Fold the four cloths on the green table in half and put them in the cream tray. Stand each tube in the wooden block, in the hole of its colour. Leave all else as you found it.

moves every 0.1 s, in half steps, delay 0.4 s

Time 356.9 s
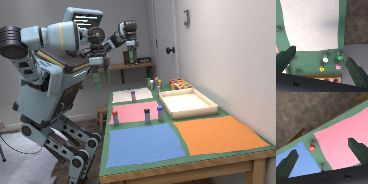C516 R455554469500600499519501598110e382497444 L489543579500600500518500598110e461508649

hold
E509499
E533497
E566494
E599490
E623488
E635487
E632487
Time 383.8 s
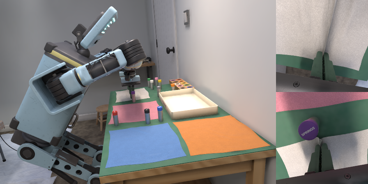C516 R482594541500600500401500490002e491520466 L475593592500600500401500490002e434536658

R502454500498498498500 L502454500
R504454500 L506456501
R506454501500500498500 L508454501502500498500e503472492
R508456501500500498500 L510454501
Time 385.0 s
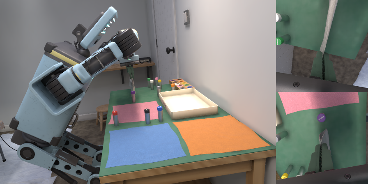C516 R486564541505600500401505489002e487509464 L479563593504600500401504490002e435525655

R514466501501500494500 L514464501501500494500
R510476503 L510476503500500496500
R506488503 L506488503
R502496500500500498500
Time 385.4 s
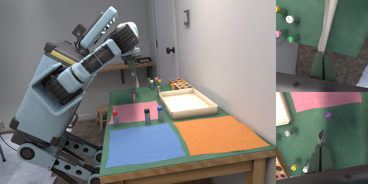C516 R489554541509600501401509490002e485505464 L483553593508600501401508490002e437523654

hold
hold
hold
hold
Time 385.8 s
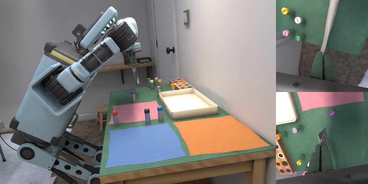C516 R492549542511599501401512490002e484503465 L485548593511599501401511490002e438521652

hold
hold
hold
hold
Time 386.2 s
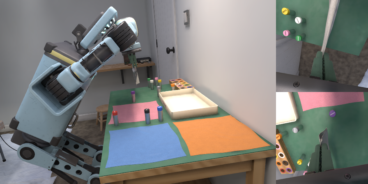C516 R492549542512599501401512489002e483503464 L485548593511599501401511490002e438521652

hold
hold
hold
hold
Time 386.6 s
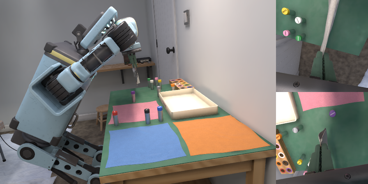C516 R492549542512599501401512490002e483503464 L485548593511599501401511490002e438521652

hold
R502500498 L502500498500500498500
R507498487500500498500 L507498487500500496500
R512496473500502496500 L514494473500500496500
R520492456501502494500 L524492456501500494500
R525488446501500492500 L531490444501500490500
R527488440501500492500e495494441 L533488441501500490500
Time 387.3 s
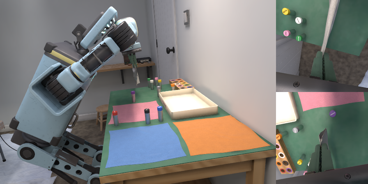C516 R492549541512599501401512489002e483503464 L485548593512599501401512490002e438521652

R529490440499500492500e501508442 L533490441501500490500
R531494439499500492500e509524445 L533492441501500490500
R533496439501500492500 L535496439501500490500
R536498437501500492500 L538498437499500492500e536476451
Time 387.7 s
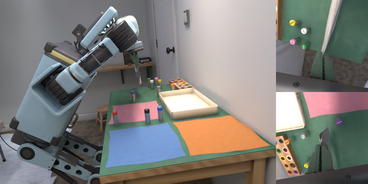C516 R496547533516599502402517490002e484503456 L490546585516599502402516490002e445517647

R538498433501502492500 L540498433499500492500
R540500433501502492500 L540498433501500492500
R540502433501500492500 L542502433501500492500
R540502431499500492500 L542502433501500492500
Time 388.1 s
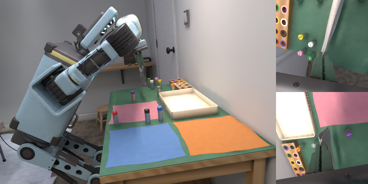C516 R503546519523597502403523490002e485506443 L498545570523597503403524490002e453513638

R540500433499500494500e483512444 L540500433501500492500
R540500433501500494500 L540500433501500492500
R542498433501500492500 L540502435501500492500
R542500433501500492500 L542502433501500492500e524492436
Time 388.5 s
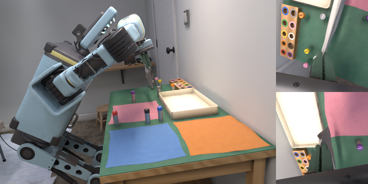C516 R512546504528596503405529491002e483509430 L507545556528596503405529490002e462509626

R544502436501500492500 L544502436501500492500e520492435
R547504440501500492500 L549500440501500492500
R555504447501500492500 L555504447499500492500
R560504457501500492500 L560506457499500492500
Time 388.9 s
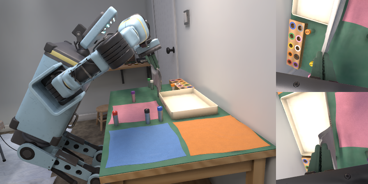C516 R520546490533594503406533491002e479513419 L515545541533594504406533490002e469507612

R563506467501502492500e499510492 L563506469501502492500
R566508480501502492500e504504502 L566506480501502492500
R567506486501500492500 L567508486501500492500
R569508492501500494500 L569510492501500492500
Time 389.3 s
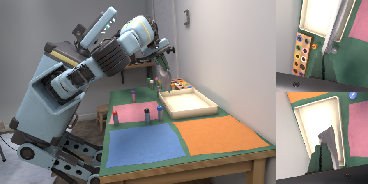C516 R531547477538592504408538491002e476518410 L526545529538592504408538490002e474507598

R569510496501500494500 L569510496501500492500
R568510498501500492500 L570510498501500492500
R568510498501500492500 L570510498501500494500
R566512498501500492500 L568512498501500494500
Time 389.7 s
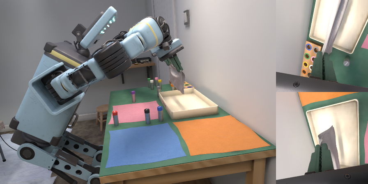C516 R545548473542591504410542491002e477520411 L540547524543590504410543491002e477510588

R564516498e518510528 L564518498501500494500
R552522499501500494500e514508521 L552522499501500494500
R540522499 L540524499501500494500
R526528498 L528526500
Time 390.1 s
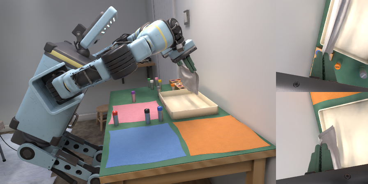C516 R560551472546589504412546492002e482522416 L555549523546589505412546491002e479514579

R516534499500500498500 L518534500
R510538501 L510538501
R504540500 L504540500
R502532500 L502532500
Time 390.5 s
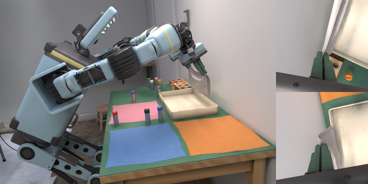C516 R570556471549587504413549492002e485524421 L565554523549587505414550491002e480520570

R500522500 L500524500
R500512498 L500512500
hold
hold
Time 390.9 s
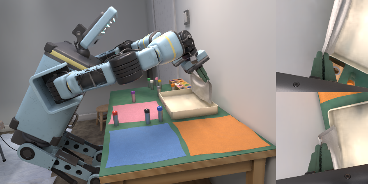C516 R572564471549587504414550491002e486529421 L567562523550587505414550491002e482524570

hold
hold
hold
hold
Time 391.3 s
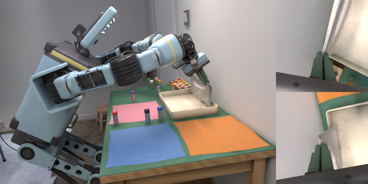C516 R572566471549587504414550491002e486530420 L568564523550587505414550491002e482526570

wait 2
R496504500 L496504500
R492510499 L492510497
R488516497 L486518495
R484520495 L482522494
R480522494502500500500e490504479 L480522494
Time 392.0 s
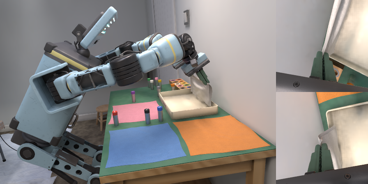C516 R572566471549587504414549492002e486530420 L567564523550587505414550491002e482526570

R480522494 L478522494
R480520496 L478524494
R480522496500498500500 L480522496
R480522496 L478522496
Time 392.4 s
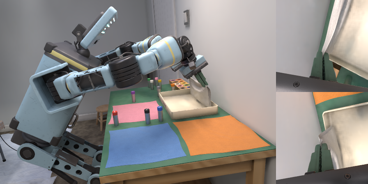C516 R570569471549587504414550491002e485532418 L565567522550587505414550491002e482526573

R478522496 L476522496
R476520498 L476520498
R476520498 L476520498500502500500
R478520498 L478522498
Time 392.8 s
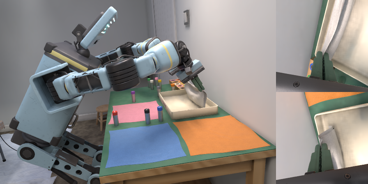C516 R565573470549587505414550491002e483533413 L560572521550587505414550491002e483527577

R478522498 L478522498
R478522496 L478520496
R478520496 L476520498e499496510
R476520498 L476520498
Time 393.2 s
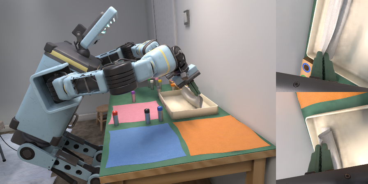C516 R561577469550587505414550491002e481535410 L556576520550587505414550491002e483527581

R476520500 L478518498
R476522498 L476522498
R478520496 L476520498
R478520498 L476520498
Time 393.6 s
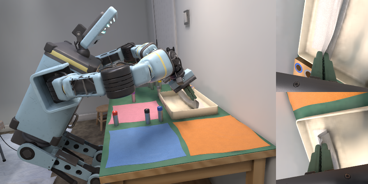C516 R556582468549587505414550491002e479537406 L551581520550587505414550492002e483527583

R478520498 L478520498
R476520498 L476520498
R476520496 L476520498
R480516496e491498489 L482516498
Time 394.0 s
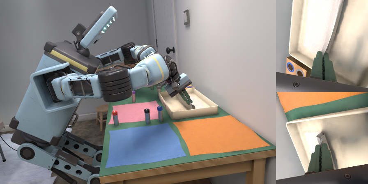C516 R551587468549587505414550491002e477539403 L545586519550587505414550492002e483528585

R486510499 L486512499
R494504499
hold
hold
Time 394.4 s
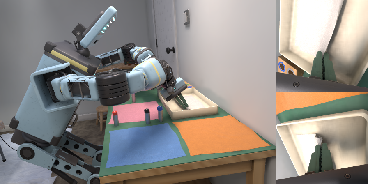C516 R546591468549587506414550491002e475541401 L541590519550586505414550492002e483529587

hold
R500500502500500500518 L500500500500500500518
hold
hold
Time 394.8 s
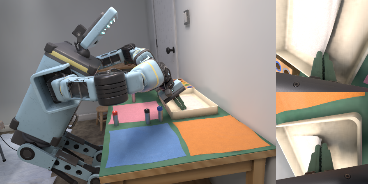C516 R544592467549587506414550491002e474540400 L539591519550587505414550492002e484530587

hold
hold
hold
R498496500 L498498500e499488494
R496492500 L496492498e498490498
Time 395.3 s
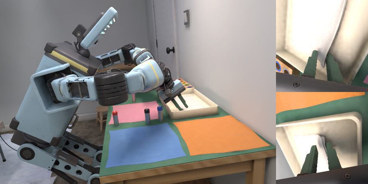C516 R544593467549587506414550491020e474540400 L539591519550587505414550492020e484530587

R492486497 L492484497e498490500
R488480497 L486480499
R486472499 L486472499
R484472499 L484472497500500502500
R484474499498502502500 L486472499
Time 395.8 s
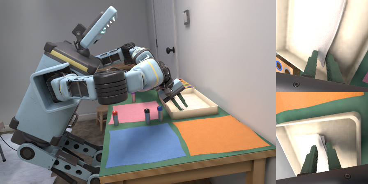C516 R543592467549587506414550491020e474539400 L538590519550586505414550492020e483528587

R486474499 L486472499500500502500
R482466500500500504511 L482466498500500504511
R474454498499500506500 L476454496499498508500
R470444495499500510517 L470442495499498510522
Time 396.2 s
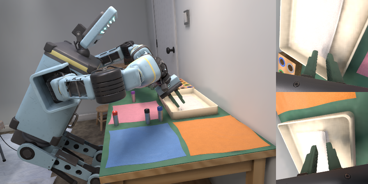C516 R541586467549587506414550491020e473537399 L535585518549587505414550492020e483525588

R468440495499500512500 L468440497499500512500
R470444497499500512506 L472444498499500512506
R476456498499500510500 L478456498499500510500
R486472499 L486472497
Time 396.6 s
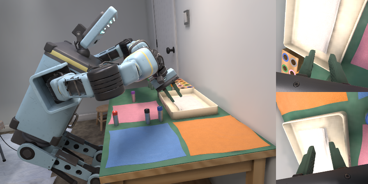C516 R536577467546588504412547491038e472534398 L531576517546589505412546491038e481521588

L494490499
hold
L500500500
hold
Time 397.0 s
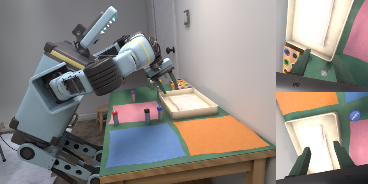C516 R530566466539592504409540491050e470530398 L525565517539592504409539491051e479516589

R490500499500500504500 L490500499500500504497
R472502498497500510500 L474502498499500510497
R452506496497500516495e492492495 L454506498499500516500
R430508494498498524500e489492493 L432508498498500524500
R418510493498500528497e487496489 L420510495498500528495e499502508
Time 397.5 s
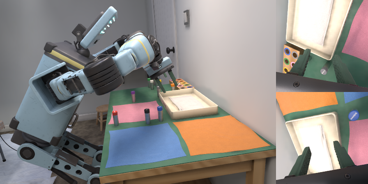C516 R530566466539592504409539491050e470529398 L524565517539592504408539491051e479515589

R416514493498500528500e487500489 L418514495498502526500e499500508
R418518493498502526500 L424518495498502524500
R420524493498504522500 L428524498498504522500
R424530495498504520500 L434532496498506520500
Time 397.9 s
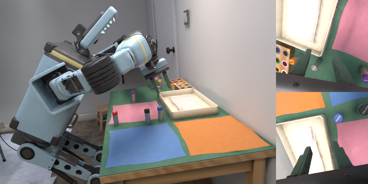C516 R520567465528596503405529490045e469528397 L515566517528596503405528490048e479516590

R426536496498506518500 L438538497498506518500
R436534496499506514500 L448536497499506514500
R450528498499504510500e489504491 L460528499499504510500
R468516499499504506500 L476516500501502506500
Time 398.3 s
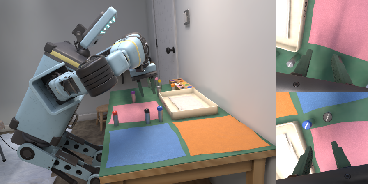C516 R503571464511599501401511492042e466529394 L499569516511599501401511492043e479517592

L490506501
R498502500 L498502500
hold
hold
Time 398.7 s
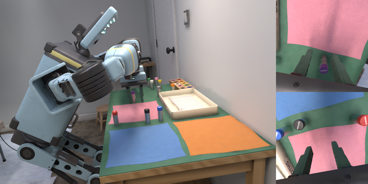C516 R489577463501600500400501495042e463531391 L487577515501600500400501496043e481522593

R500508500 L500508500
R502518500 L500518500
R502530498 L500530500
R502538498 L498536498498500500500
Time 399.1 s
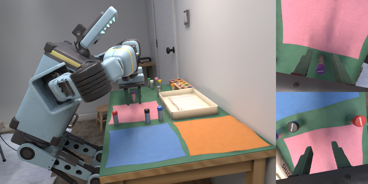C516 R487578463500600500400500496042e463531391 L486577515500600500400500496043e481522592

R504540500 L498540498
R504540500 L500540500
R502540500 L500540498
R502540500 L498538498
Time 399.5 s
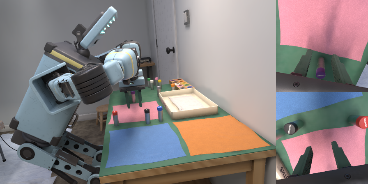C516 R487583463500600500400500496042e463533391 L486582515500600500400500496043e482524592

R504532500 L498532500
R502524500 L500524500
L500512500
R500504498
